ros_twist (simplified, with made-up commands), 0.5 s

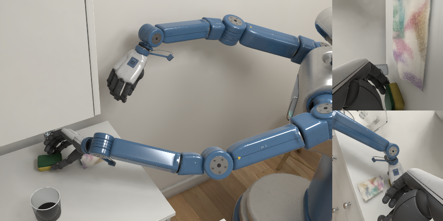R 897 268 202, 25 -6 -97, 26 97 0, 30, tips 21 40 176, 30 92 178, 6 92 178, -18 93 173, -39 96 155. L 1110 551 29, 70 36 -61, -49 87 -4, 54, tips 21 -27 177, 29 -102 179, 6 -102 179, -18 -97 173, -39 -108 155. Camera 465 1552 1206, 15 -77 -62, -97 -23 5

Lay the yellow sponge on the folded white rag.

right_twist: {linear: {x: 0.000, y: 0.000, z: 0.000}, angular: {x: 0.00, y: 0.00, z: 0.00}}
right_gripper: {position: 0.031}
right_thumb: {thumb_x: 0.000, thumb_y: 0.000, thumb_z: 0.000}
right_index: {index_x: 0.000, index_y: 0.000, index_z: 0.000}
right_middle: {middle_x: 0.000, middle_y: 0.000, middle_z: 0.000}
right_ring: {ring_x: 0.000, ring_y: 0.000, ring_z: 0.000}
right_little: {little_x: 0.000, little_y: 0.000, little_z: 0.000}
left_twist: {linear: {x: 0.000, y: 0.000, z: 0.000}, angular: {x: 0.00, y: 0.00, z: 0.00}}
left_gripper: {position: 0.034}
left_thumb: {thumb_x: -0.001, thumb_y: 0.003, thumb_z: -0.002}
left_index: {index_x: 0.000, index_y: 0.001, index_z: 0.000}
left_middle: {middle_x: 0.000, middle_y: 0.014, middle_z: -0.001}
left_ring: {ring_x: 0.000, ring_y: 0.020, ring_z: 0.000}
left_little: {little_x: 0.000, little_y: 0.014, little_z: 0.000}
